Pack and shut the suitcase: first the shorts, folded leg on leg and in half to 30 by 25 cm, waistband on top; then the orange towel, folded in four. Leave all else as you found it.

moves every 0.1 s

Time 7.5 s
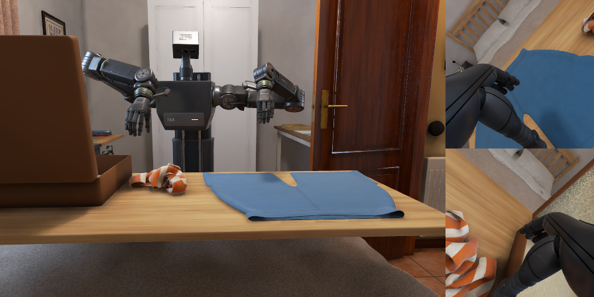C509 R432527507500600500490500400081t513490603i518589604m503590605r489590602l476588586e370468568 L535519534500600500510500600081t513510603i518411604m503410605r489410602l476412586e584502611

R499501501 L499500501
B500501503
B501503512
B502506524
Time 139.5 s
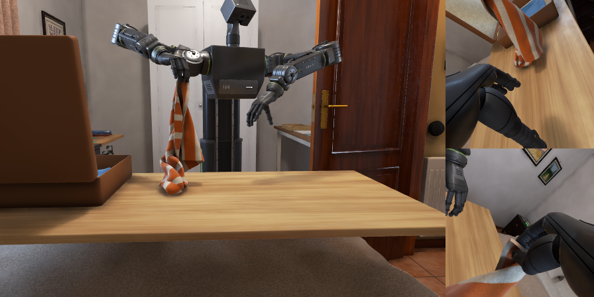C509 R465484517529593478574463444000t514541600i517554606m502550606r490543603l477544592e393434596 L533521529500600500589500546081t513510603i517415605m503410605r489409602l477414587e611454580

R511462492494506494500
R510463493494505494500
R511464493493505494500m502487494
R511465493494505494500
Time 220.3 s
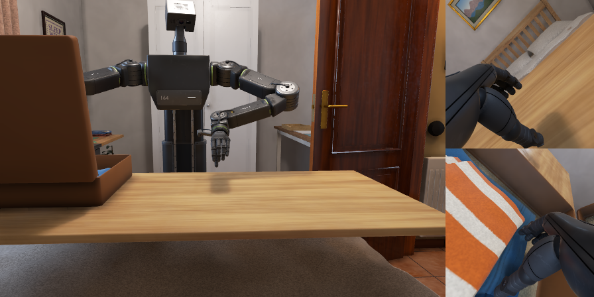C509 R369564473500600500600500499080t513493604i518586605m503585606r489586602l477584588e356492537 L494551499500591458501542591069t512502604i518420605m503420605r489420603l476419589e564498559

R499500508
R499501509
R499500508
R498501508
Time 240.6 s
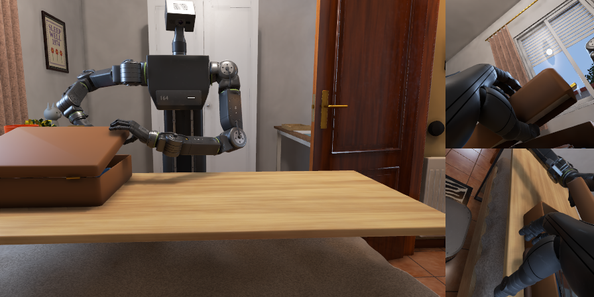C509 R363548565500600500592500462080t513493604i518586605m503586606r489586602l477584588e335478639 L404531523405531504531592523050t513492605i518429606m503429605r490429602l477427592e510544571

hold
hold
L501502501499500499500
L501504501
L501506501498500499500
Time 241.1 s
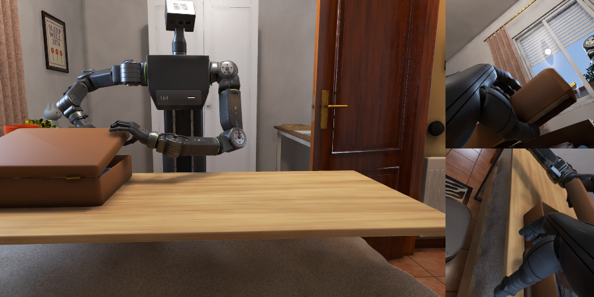C509 R363548565500600500592500462080t513493604i518586605m503586606r489586602l477584588e335478639 L404533523405531503531592522050t513492604i518429606m503429605r490429602l477427592e510544571

L500507502497500500500
L500508502497500499500
L501509502496500499500
L501510502496500499500
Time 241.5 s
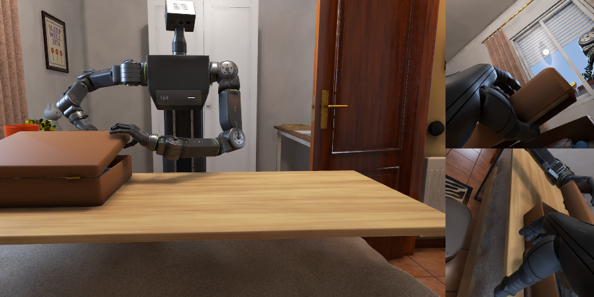C509 R363548565500600500592500462080t513493604i518586605m503586606r489586602l477584588e335478639 L404535524405532502532593519051t513492604i518429606m503429605r490429602l477427592e509544572

L501510502496500499500
L500510502496500499500t499497500
L501510502496500499500
L501510502496500499500
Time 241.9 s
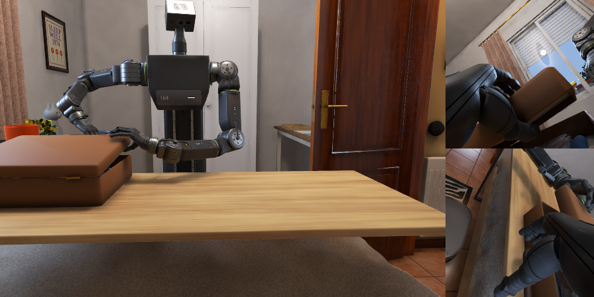C509 R363548565500600500592500462080t513493604i518586605m503586606r489586602l477584588e335478639 L404538524406533501533593514050t513492604i518429606m503429605r490429602l477427592e508545574

L501510502496500499500
L500509502497500499500
L500508502497500499500t498497500
L500507502497501499500
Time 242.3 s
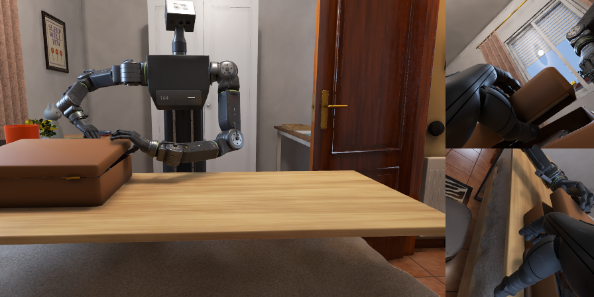C509 R363548565500600500592500462080t513493604i518586605m503586606r489586602l477584588e335478639 L404541525406534499533594511050t513492604i518429606m503429605r490429602l477427592e508545574

L501506501
L503505501498500500500
L506503501
L507502501499500500500
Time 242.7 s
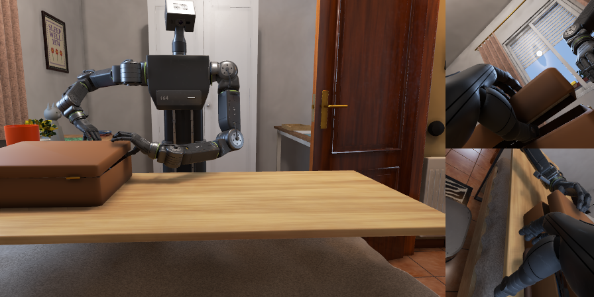C509 R363548565500600500592500462080t513493604i518586605m503586606r489586602l477584588e335478639 L405543525406534498533594508050t512492604i518429606m503429605r490429602l477427592e508545575

L508501501
L507501501499501499500t500497500
L507501501
L506501501498500500500
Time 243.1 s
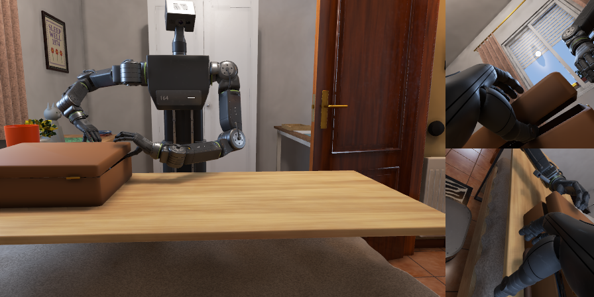C509 R363548565500600500592500462080t513493604i518586605m503586606r489586602l477584588e335478639 L407543525406534499534594507050t512492604i518429606m503429605r490429602l477427592e509545575

L506501502t501497500
L506501502
L505501501499500500500
L505502501
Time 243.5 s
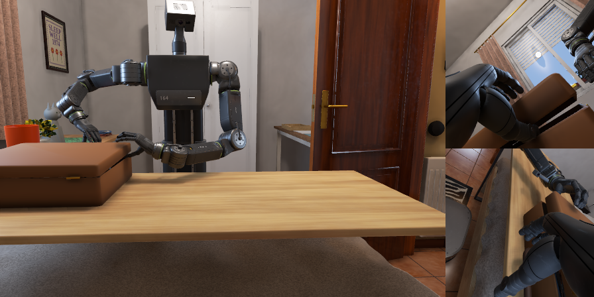C509 R363548565500600500592500462080t513493604i518586605m503586606r489586602l477584588e335478639 L408543525406534498534594506050t512492604i518429606m503429605r490429602l477427592e510545576

L504502501498500499500
L505502501e502501502
L505502501e502501502
L506502501499500500500e502500502
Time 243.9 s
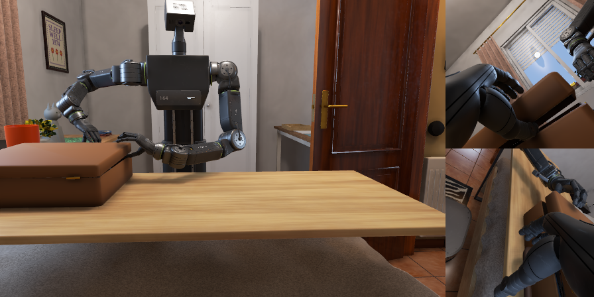C509 R363548565500600500592500462080t513493604i518586605m503586606r489586602l477584588e335478639 L409544525406534497534594505048t512489605i518429606m503429605r490429602l477427592e510546577

L505502502t501501500
L505502501499500500500
L504503501t501502500
L505503501499500499500t501503500
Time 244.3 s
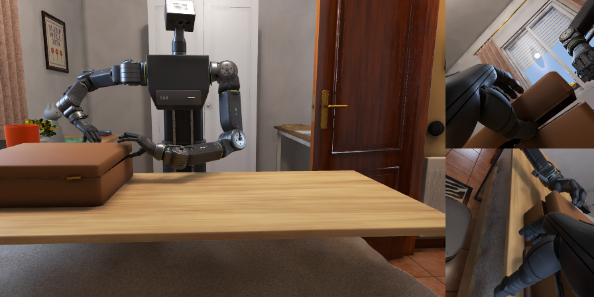C509 R363548565500600500592500462080t513493604i518586605m503586606r489586602l477584588e335478639 L410544525406534497533594504046t513488604i518429606m503429605r490429602l477427592e510546577

L505503502499500499500t501504500
L506502502t501506500
L506503501499500500500
L507503501t501507500
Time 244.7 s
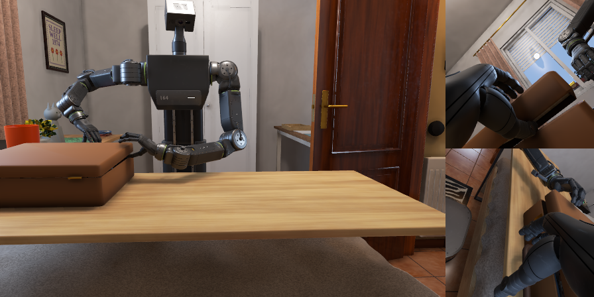C509 R363548565500600500592500462080t513493604i518586605m503586606r489586602l477584588e335478639 L411544526406534496533594502046t513488604i518429606m503429605r490429602l477427592e511546577

L508503501499500499500t501508500
L510503501499500499500t501509500
L511503501t501510500
L509503501t501511500
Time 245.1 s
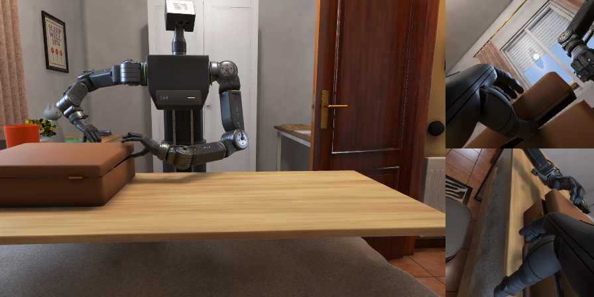C509 R363548565500600500592500462080t513493604i518586605m503586606r489586602l477584588e335478639 L414544526406534496534594501046t513487605i518429606m503429605r490429602l477427592e513546578

Lt500512499
L502503501t500513499
Lt499513499
hold
Lt499513499
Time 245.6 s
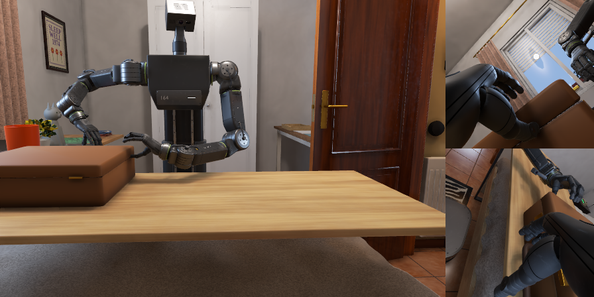C509 R363548565500600500592500462080t513493604i518586605m503586606r489586602l477584588e335478639 L414544526406534496534594501048t513490604i518429606m503429605r490429602l477427592e514546578

L500503500
L501502500t499513500
L501501500t499513500
L501500501
L502500501
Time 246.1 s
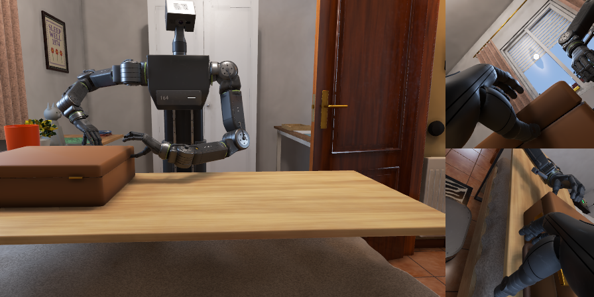C509 R363548565500600500592500462080t513493604i518586605m503586606r489586602l477584588e335478639 L414543526406534496534594501051t513493605i518429606m503429605r490429602l477427592e514546578

L505501501t498510499
L507500501t500495500
L508500501t500491501
L508500501t501491501
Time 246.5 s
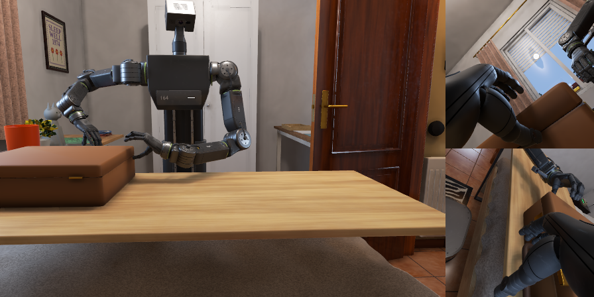C509 R363548565500600500592500462080t513493604i518586605m503586606r489586602l477584588e335478639 L416543526406534496534594502055t512497604i518429606m503429605r490429602l477427592e516545578

L508500501
L507501500
hold
hold
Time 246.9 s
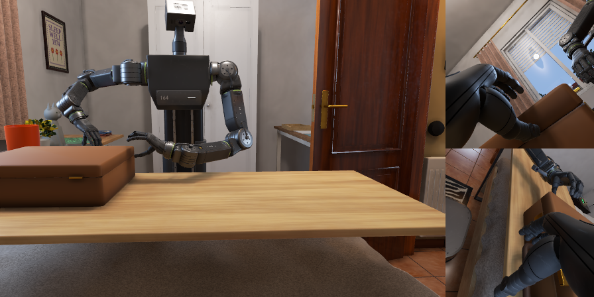C509 R363548565500600500592500462080t513493604i518586605m503586606r489586602l477584588e335478639 L418543526406534496534594501050t513492605i518429606m503429605r490429602l477427592e518545579

hold
L501500501
hold
R500501502t500499500r500501500l499501499 L504499501t500501500i500499500m500499500r500498500l500498500
R500502503 L508498502500499499500
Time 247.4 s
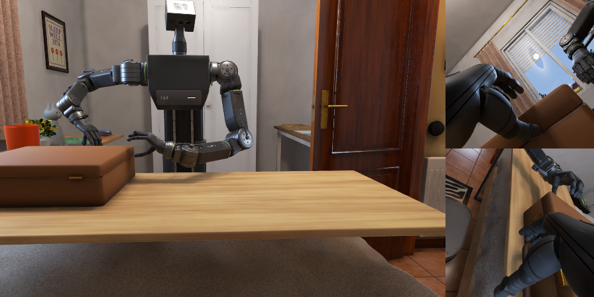C509 R363548565500600500592500462080t512493604i518586605m503586606r489586602l477584588e335478639 L418543526406534496534594501051t513492605i518429606m503429605r490429602l477426592e518545579

R499503506m500501500 L513495503500498499500t500504500i500496500m500497500r500496500
R499504507l500503499 L518494505500497498500i500497500m500497500l500498499
R499505509i500501500r500501500 L521492505500496498500t500505500i500495500m500495500r500496500l500496499
R498506510t500499500 L524491506500495497500
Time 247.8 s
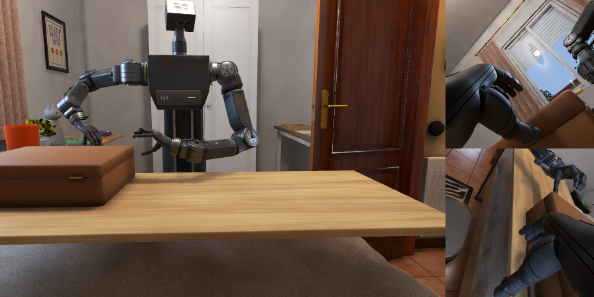C509 R362550568500600500592500462081t512493604i518586605m503586606r489587602l477585587e336477641 L425540527407537492537593503060t513497605i518424606m503424605r490424602l477424591e524545581

R498506511m500501500r500501500l500502499 L526489506500495497500t500506500i500494500m500494500r500495500l500494498
R497506512 L528489506500495497500
R498506512t500499500m500501500r500501500 L529488507501494496500t500505500i500495500m500495500r500495500l500495498
R497507512 L529488507501493495500
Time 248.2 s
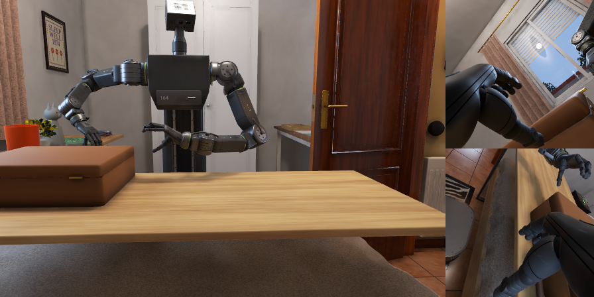C509 R361551571500600500592500462081t512492604i518586605m503587606r489588602l477587586e338477643 L433537529409541487540591505071t513502605i518419606m503419605r490419602l477419589e534542584

R498507512t500499500i500502500m500501500r500501500e504491507 L529487508502493494500t500504500i500496500m500496500r500495500l499496498
R497506512e502487504 L529488508502492493500
R498506512t500499500i500502500m500501500r500501500l500501500e502487504 L528488508502492493500t500504499i500497499m500496500r500496500l500497498
R498506511e502488503 L527488508502492494500e526481502
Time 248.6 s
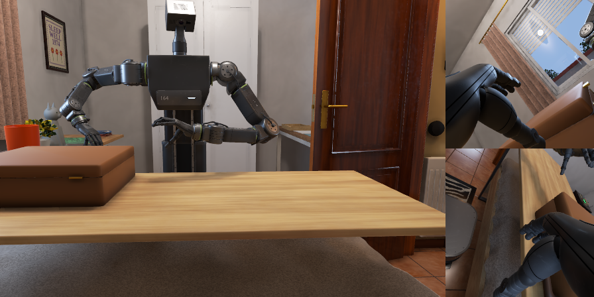C509 R360553575500600500592500462081t512490604i518589604m503588606r489589602l477587586e339474645 L444532531416549479548587512080t512507604i518415606m503414605r489414602l477417588e548535587

R498506511i500501500m500501500r500501500e502489503 L525489507501492494500t500503499i500497499m500496500r500497500l500496498e534474504
R497505510e501488501 L523490507501493494500l499496498e533471502
R498505509t500499500m500501500e501488501 L521491506501494495500t500502499i500495498m500497500r500497500l499496498e531467498
R498505507e500489500 L518493505501495496500e526472498
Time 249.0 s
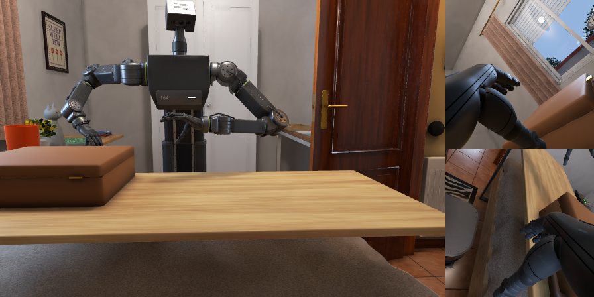C509 R359555579500600500592500462081t512490603i518589604m503589606r489590602l477586587e339471645 L451528533421555473552583518081t512510603i518413605m503411605r489410602l477413586e558527589

R499504505e500491500 L513495504501496497500e519478497
L508498502
L504500501
hold
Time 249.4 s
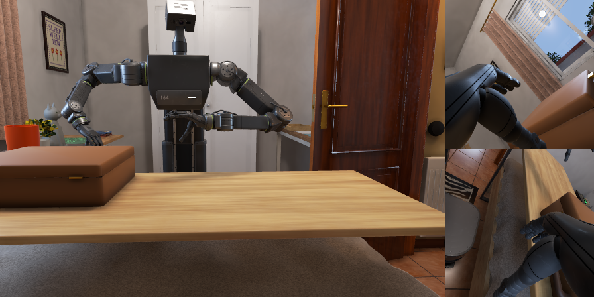C509 R359555579500600500592500462081t512489603i518589604m503589606r489590602l477586587e339469645 L454527534423557471554582520081t512510603i517414605m503410605r489410602l476412586e563522589

hold
hold
hold
L501502500
L501503499
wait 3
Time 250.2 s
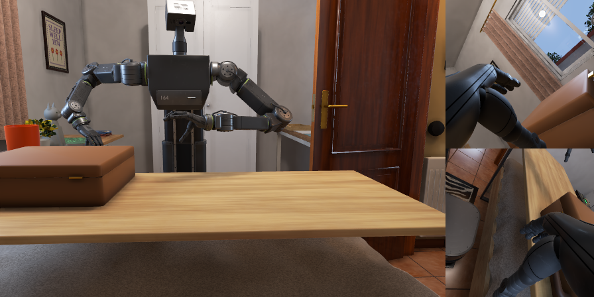C509 R359555579500600500592500462081t512489603i518589604m503589606r489590602l477586587e339469645 L454527533423557471554582520081t512510603i517414605m503410605r489410602l476412586e562523589

hold
hold
hold
hold
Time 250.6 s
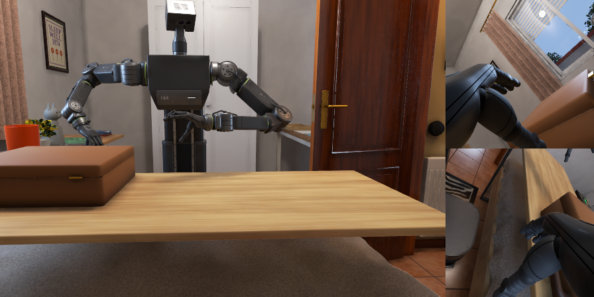C509 R359555579500600500592500462081t512489603i518589604m503589606r489590602l477586587e339469645 L454527533423557471554582520081t512510603i518414605m503410605r489410602l476412586e562523589

hold
hold
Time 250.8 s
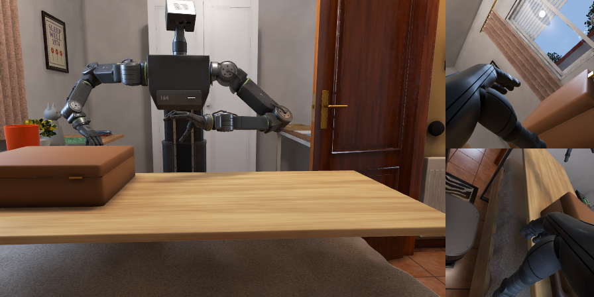C509 R359555579500600500592500462081t512489603i518589604m503589606r489590602l477586587e339469645 L454527533423557471554582520081t512510603i518414605m503410605r489410602l476412586e562523589

hold
hold
hold
hold
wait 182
done
